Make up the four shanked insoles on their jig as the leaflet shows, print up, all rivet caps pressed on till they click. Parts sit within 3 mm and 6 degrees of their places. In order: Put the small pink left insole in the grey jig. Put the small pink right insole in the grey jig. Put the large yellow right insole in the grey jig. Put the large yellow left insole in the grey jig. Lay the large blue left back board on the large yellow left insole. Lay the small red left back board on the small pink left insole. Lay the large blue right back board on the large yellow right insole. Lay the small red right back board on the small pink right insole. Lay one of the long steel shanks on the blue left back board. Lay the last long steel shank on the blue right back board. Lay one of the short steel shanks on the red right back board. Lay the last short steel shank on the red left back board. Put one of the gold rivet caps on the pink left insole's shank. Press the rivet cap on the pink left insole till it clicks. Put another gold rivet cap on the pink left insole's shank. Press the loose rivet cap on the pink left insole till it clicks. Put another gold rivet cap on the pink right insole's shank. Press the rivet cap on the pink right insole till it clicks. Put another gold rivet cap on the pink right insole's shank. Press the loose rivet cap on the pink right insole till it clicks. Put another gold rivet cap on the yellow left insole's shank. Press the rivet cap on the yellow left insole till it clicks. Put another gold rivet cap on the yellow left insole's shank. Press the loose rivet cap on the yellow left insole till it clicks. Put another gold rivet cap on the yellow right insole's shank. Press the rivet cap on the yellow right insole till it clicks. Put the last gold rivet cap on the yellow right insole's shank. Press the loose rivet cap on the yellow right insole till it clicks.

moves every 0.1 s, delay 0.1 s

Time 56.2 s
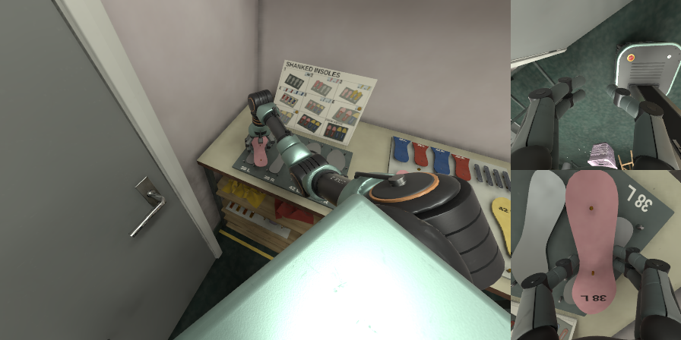C552 R503655401500600501400500500047t500468645i512531646m488532647e536607329 L417686220491599490586512549030t500524645i512477647m488477647e462619158 E464552

R499498511501520500500
R499498511501519500500
R500499511502518500500
R500500510502517500500
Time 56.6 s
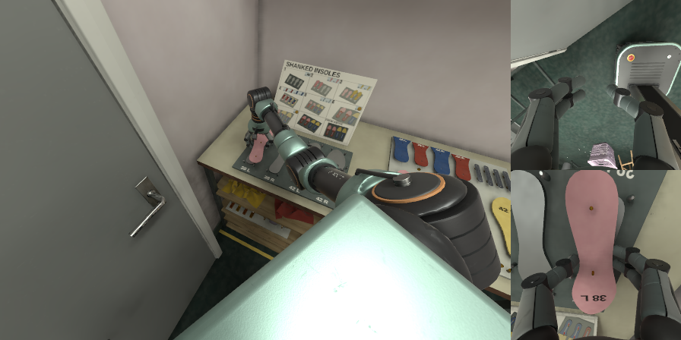C552 R502655406501600502404500527047t500468645i512531646m488532647e533602332 L417686220491599490586512549030t500524645i512477647m488477647e462619158 E464552

R499501508501515501500
R499502505500510500500
R500503502501505500500
hold
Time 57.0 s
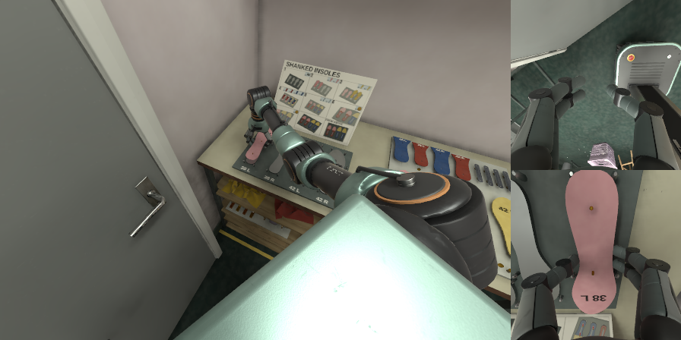C552 R502656409501600503409500542047t500468645i512531646m488532647e531600333 L417686220491599490586512549030t500524645i512477647m488477647e463619158 E464552

hold
hold
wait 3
R499500498
R499501496500499500500
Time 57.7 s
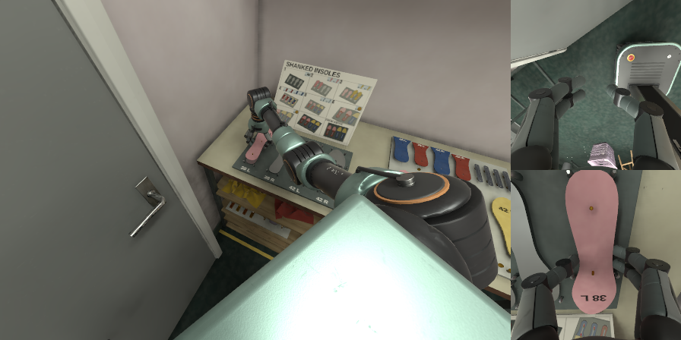C552 R502657409501600503409499542047t500468645i512531646m488532647e531600333 L417686220491599490586512549030t500524645i512477647m488477647e462619158 E464552

R499504495
R499506496
R499507498
R500508498
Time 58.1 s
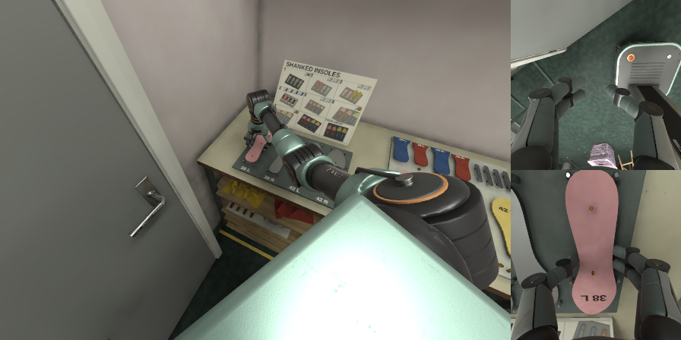C552 R502660408501600503409499541047t500468645i512531646m488532647e531602332 L417686220491599490586512549030t500524645i512477647m488477647e462619158 E464552

R500506499
R500504499
R500501499
Rt500508498i500494499m500493498
